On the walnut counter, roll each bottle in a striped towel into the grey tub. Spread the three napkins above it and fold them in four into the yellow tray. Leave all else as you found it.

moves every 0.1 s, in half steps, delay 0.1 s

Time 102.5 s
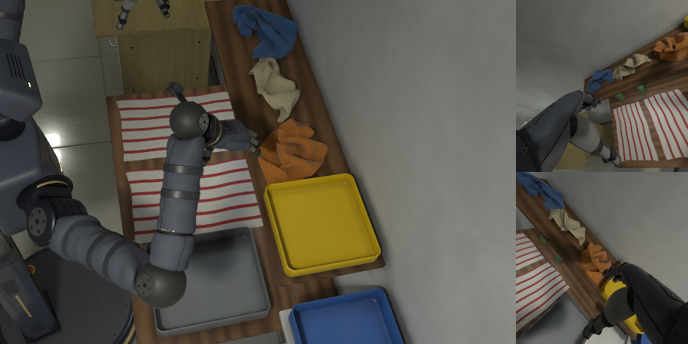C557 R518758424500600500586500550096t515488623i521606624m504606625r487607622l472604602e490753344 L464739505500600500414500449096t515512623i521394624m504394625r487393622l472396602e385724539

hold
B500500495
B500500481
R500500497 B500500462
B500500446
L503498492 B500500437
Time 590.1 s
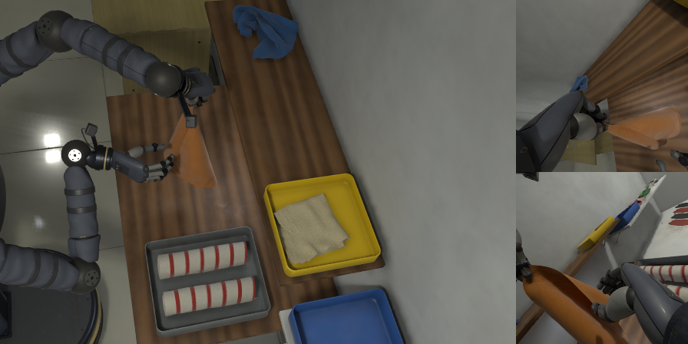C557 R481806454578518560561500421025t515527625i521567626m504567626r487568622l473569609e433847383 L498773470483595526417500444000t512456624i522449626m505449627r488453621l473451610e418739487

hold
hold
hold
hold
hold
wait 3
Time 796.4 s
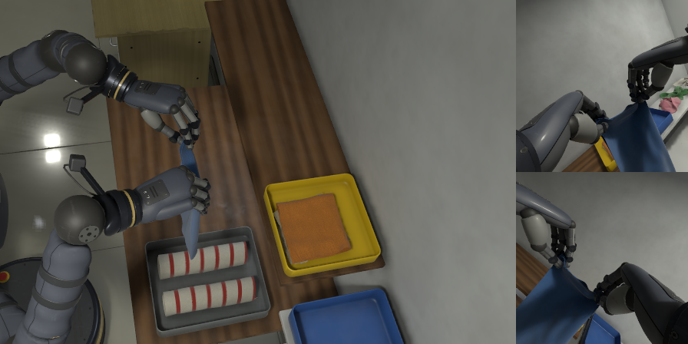C557 R503713371549582531572442538000t518543623i524555627m504550624r488547622l473549609e437753308 L497712397553578467420559512000t514456622i521445626m504447625r487452622l473450609e422740473

B501500500
B508500500
B520500500
B534500501
B546500501
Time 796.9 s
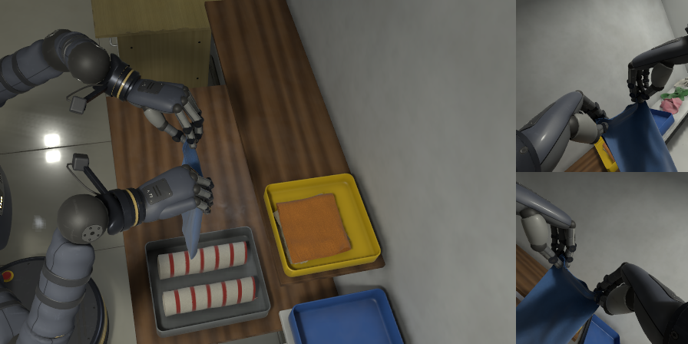C557 R508712371550581531572442538000t518543623i524554627m504550624r488547622l473549609e444753310 L502711398553578467421560512000t514456622i521445626m504447625r487452622l473450609e429740475

B555500501
B560500501
B561500501
B559500501
B555500501
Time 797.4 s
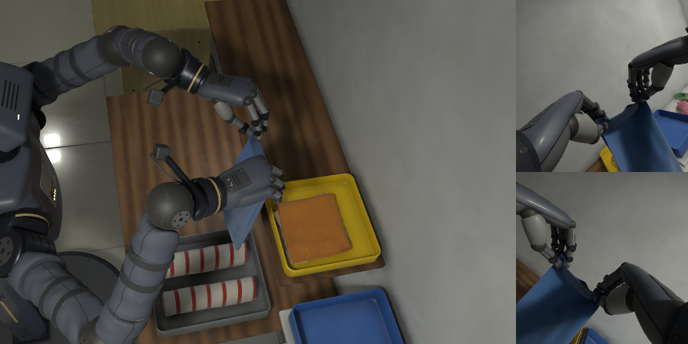C557 R541713380549582531572442538000t518543623i524555627m504550624r488547622l473549609e475753318 L534713407553578467420559512000t514456622i521445626m504447625r487452622l473450609e459740482

R494496498 B547500500
B536500500
B523500500
B510500500
hold
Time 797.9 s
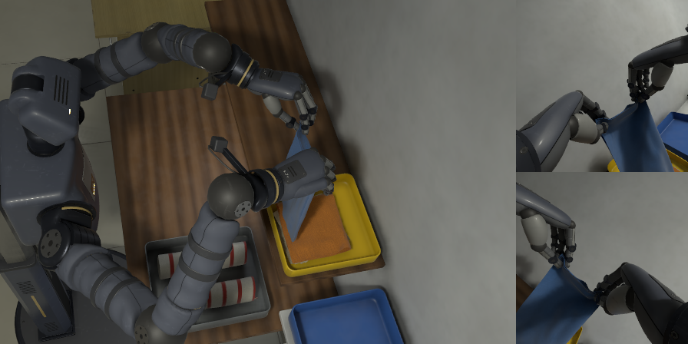C557 R558713385548582531573443538000t518543623i524555627m504550624r488547622l473549609e491753322 L552713412552578467420558512000t514456622i521445626m504447625r487452622l473450609e475740487

hold
hold
hold
hold
hold
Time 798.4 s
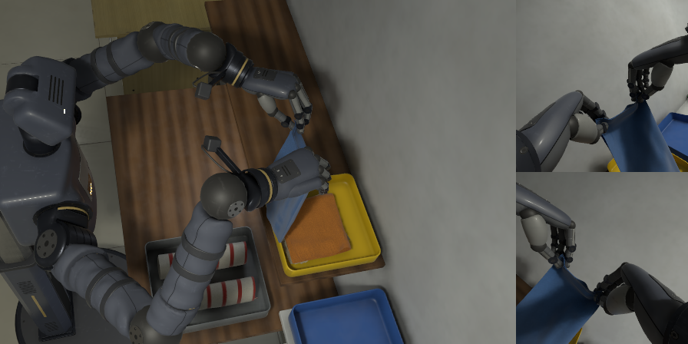C557 R556713384549582531572442538000t518543623i524555627m504550624r488547622l473549609e490753322 L550713411553578467420559512000t514456622i521445626m504447625r487452622l473450609e475740487

hold
hold
hold
hold
hold
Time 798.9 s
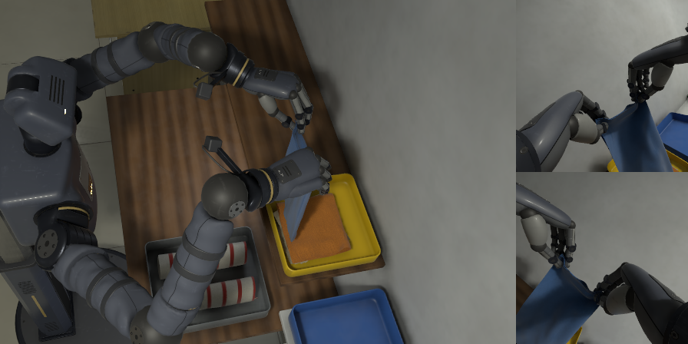C557 R556712384549582531572442538000t518543623i524555627m504550624r488547622l473549609e490753322 L549712411553578467420559512000t514456622i521445626m504447625r487452622l473450609e475740487

hold
hold
hold
hold
hold
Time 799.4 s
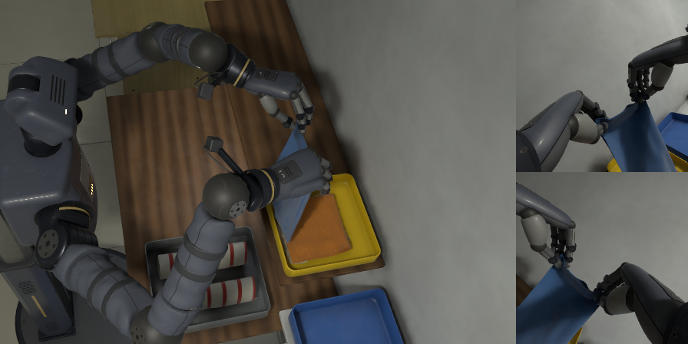C557 R556712384549582531572442538000t518543623i524555627m504550624r488547622l473549609e491753322 L550712411553578467420559512000t514456622i521445626m504447625r487452622l473450609e475740487

hold
hold
hold
hold
hold
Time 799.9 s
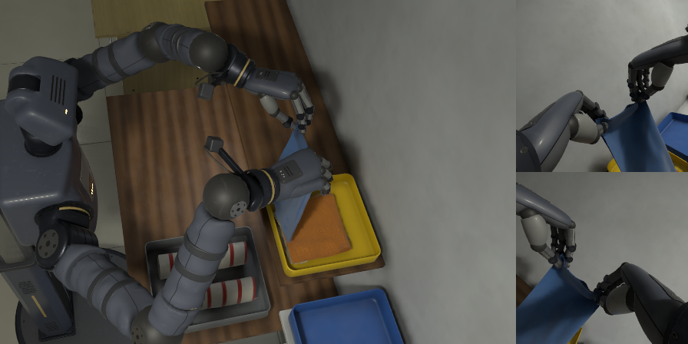C557 R556713384549582531572442538000t518543623i524555627m504550624r488547622l473549609e491753322 L550712411553578467420559512000t514456622i521445626m504447625r487452622l473450609e475740487

hold
hold
hold
hold
hold
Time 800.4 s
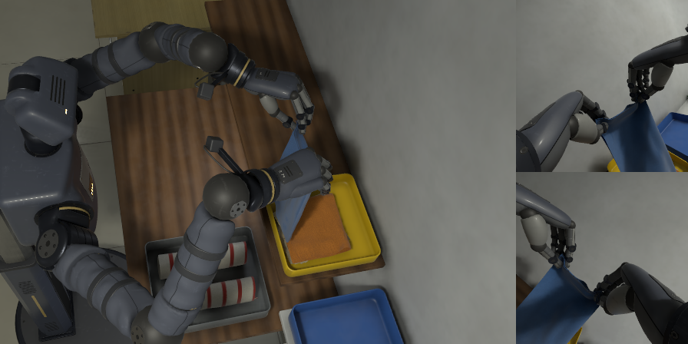C557 R556713384549582531572442538000t518543623i524555627m504550624r488547622l473549609e491753322 L550712411553578467420559512000t514456622i521445626m504447625r487452622l473450609e475740487

hold
hold
hold
hold
hold
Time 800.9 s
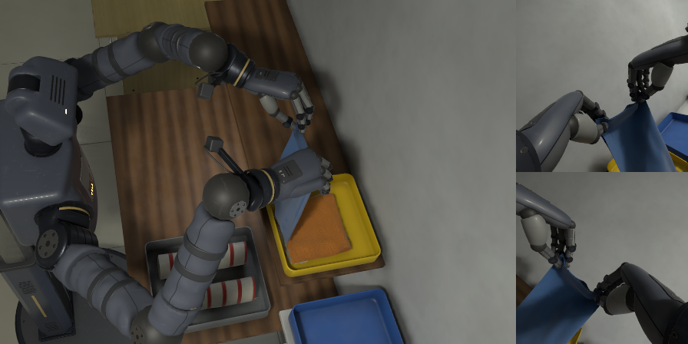C557 R556713384549582531572442538000t518543623i524555627m504550624r488547622l473549609e491753322 L550712411553578467420559512000t514456622i521445626m504447625r487452622l473450609e475740487

hold
hold
hold
hold
hold
